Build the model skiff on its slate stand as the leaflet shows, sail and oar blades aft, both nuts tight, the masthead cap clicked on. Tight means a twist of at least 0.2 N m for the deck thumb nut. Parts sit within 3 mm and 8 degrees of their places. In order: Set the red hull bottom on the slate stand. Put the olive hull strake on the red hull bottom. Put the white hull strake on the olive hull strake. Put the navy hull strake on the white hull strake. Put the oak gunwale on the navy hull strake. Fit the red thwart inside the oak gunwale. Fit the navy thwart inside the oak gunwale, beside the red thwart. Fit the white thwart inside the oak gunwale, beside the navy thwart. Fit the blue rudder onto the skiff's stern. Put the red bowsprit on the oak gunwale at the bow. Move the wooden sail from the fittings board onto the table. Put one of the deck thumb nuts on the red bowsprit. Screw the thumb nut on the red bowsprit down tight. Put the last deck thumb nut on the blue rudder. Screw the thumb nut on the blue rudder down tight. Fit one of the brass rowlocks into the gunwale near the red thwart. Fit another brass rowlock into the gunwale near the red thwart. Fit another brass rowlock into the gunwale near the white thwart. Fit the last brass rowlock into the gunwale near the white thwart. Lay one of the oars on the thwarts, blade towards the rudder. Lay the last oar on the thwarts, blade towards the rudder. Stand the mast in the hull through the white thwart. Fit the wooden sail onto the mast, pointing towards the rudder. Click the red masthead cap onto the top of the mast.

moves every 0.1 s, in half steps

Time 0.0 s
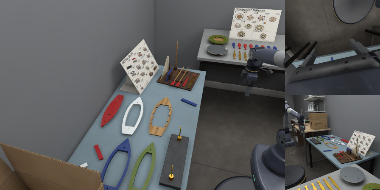C540 R645704491500600499475499403110e655608416

hold
B501498500
B505494500
B510488500
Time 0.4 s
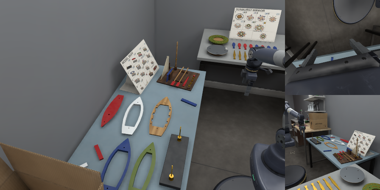C540 R644704493500600500475500403110e655608418

B516481500
B521475500
B525470500
B529465500
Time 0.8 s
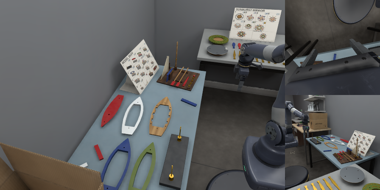C540 R638704507500600499475499403110e649608430

B532461500
B536456500
B539453500
B542450500
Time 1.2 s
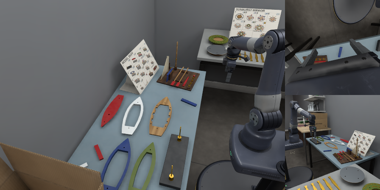C540 R627704530500600499475499403110e639608452

B544448500
B544447500
B545445500
B545446500
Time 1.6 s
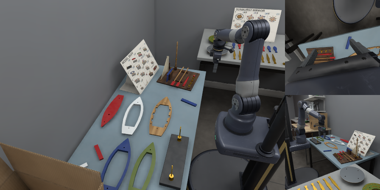C540 R614704558500600499475499403110e626608479

B545446500
B543448500
B541451500
B539453500
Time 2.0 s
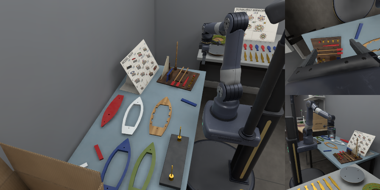C540 R601704584500600499475499403110e613608506

B536456500
B532461500
B529465500
B525470500
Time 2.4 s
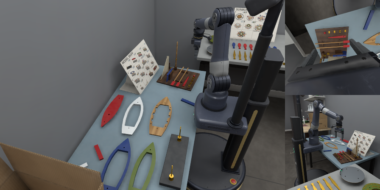C540 R592704604500600499475499403110e603608527

B521475500
B515482500
B510488500
B505494500
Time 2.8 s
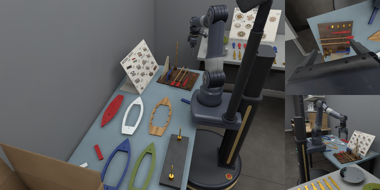C540 R588704613500600499475499403110e599608537

hold
hold
hold
hold
